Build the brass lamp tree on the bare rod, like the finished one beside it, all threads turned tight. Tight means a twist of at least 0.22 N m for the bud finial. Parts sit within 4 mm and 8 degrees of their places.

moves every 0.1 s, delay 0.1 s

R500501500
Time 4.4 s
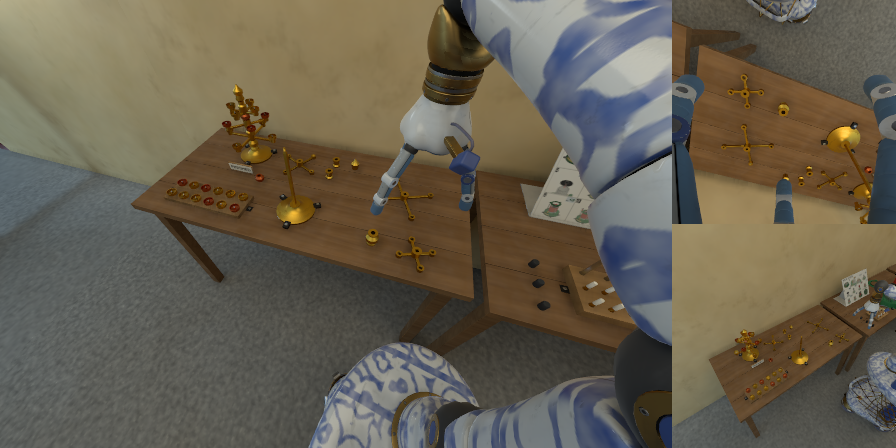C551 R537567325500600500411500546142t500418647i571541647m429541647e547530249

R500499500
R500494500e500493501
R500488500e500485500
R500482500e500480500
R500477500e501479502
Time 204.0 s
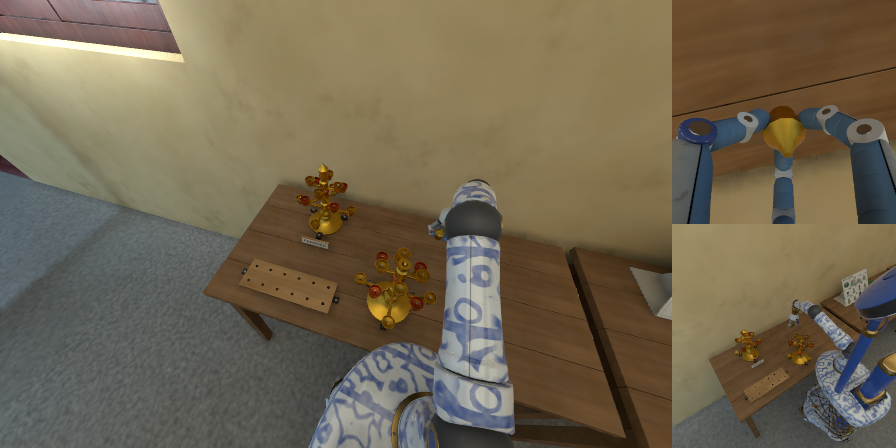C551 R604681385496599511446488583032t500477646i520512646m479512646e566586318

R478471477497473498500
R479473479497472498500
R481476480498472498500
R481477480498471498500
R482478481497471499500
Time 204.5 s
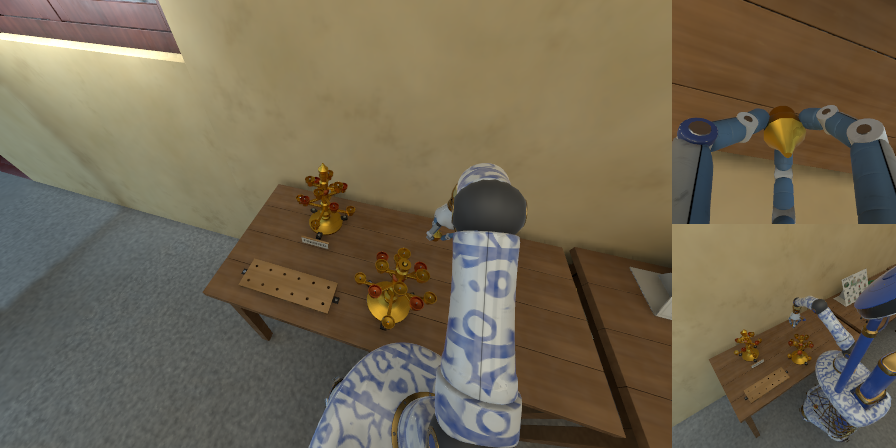C551 R592666373496600506412493546032t500477646i520512646m479512646e558566309

R483478482497471499500e492480484
R483479483498471499500
R482479482498471500500
R483480482497471500500
R484480482498472500500
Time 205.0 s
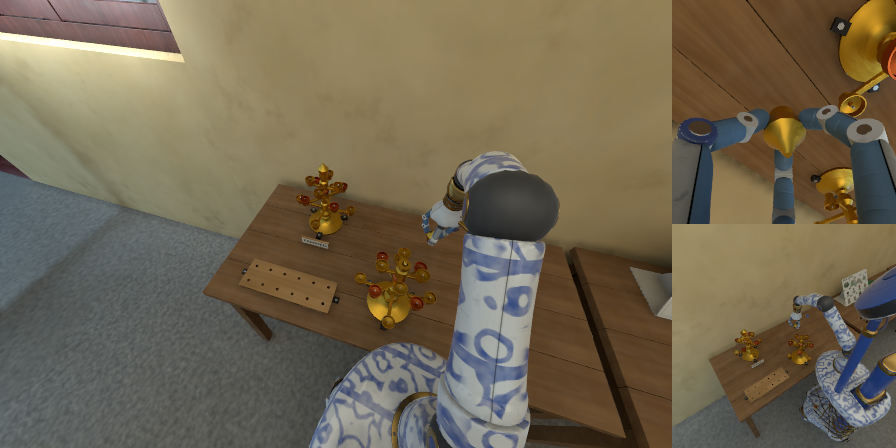C551 R582654363495600500400495494032t500477646i520512646m479512646e555554300

R483480482498472501500i485490492m516491492
R482479481498472501500
R482479481498471501500
R481479480497472501500
R480479479497472502500
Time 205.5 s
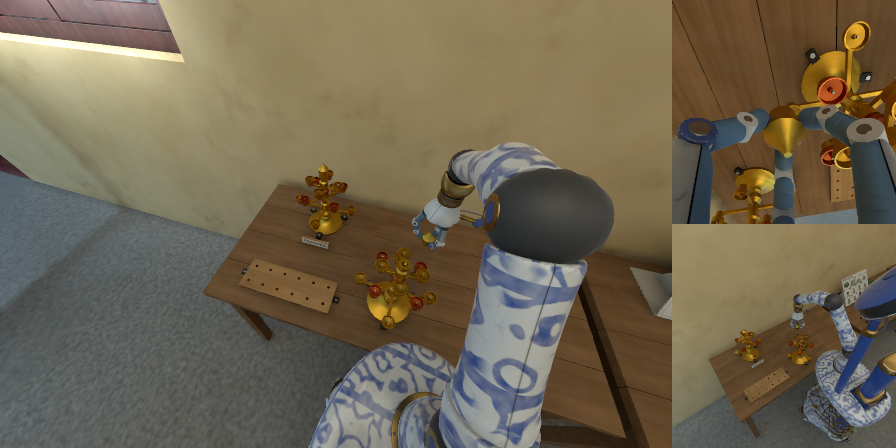C551 R573643353496600494418493443032t500477646i521511646m479512645e553545288

R478477478498472503500e493485476
R477475476498474503500
R475475474498476502500
R475475473498479502500
R475477474498484502500
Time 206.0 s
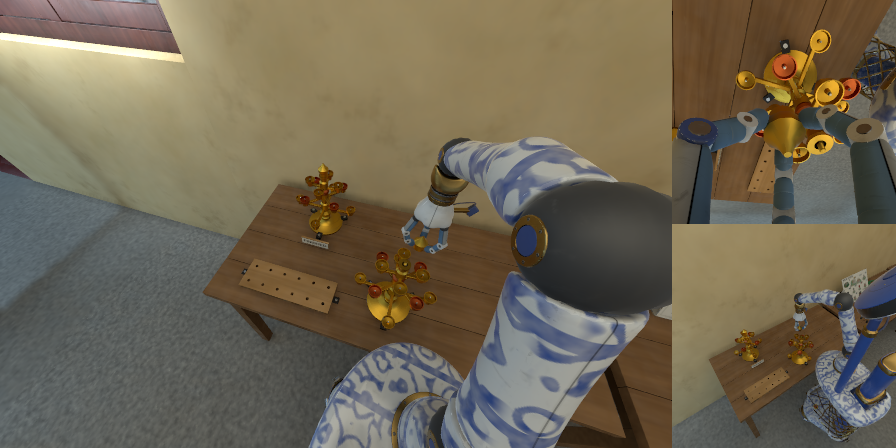C551 R560630340496599489455488412032t500477646i521511646m479512645e550537275

R478483477498490502500
R483491482499495501500
R488499487499498501500
R493505493
R497508498
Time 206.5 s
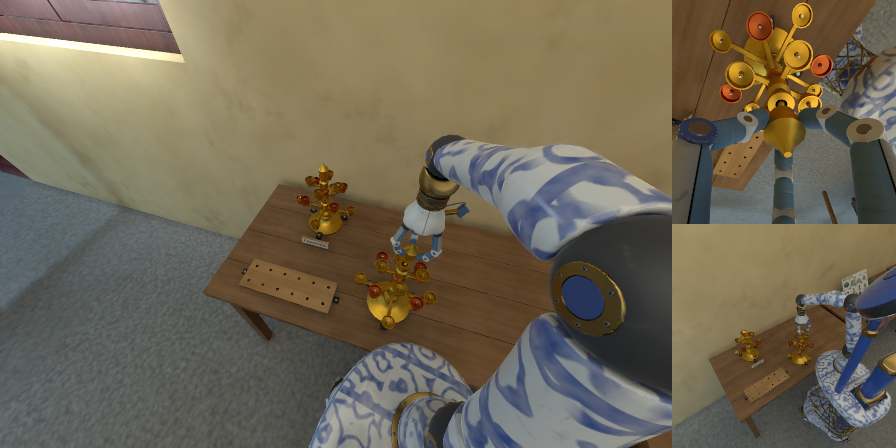C550 R550624330496599487468486406032t500477646i521511646m479512645e548533263

R499506500
R500503500
hold
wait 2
R500503499501500500500
R500505499502500499500
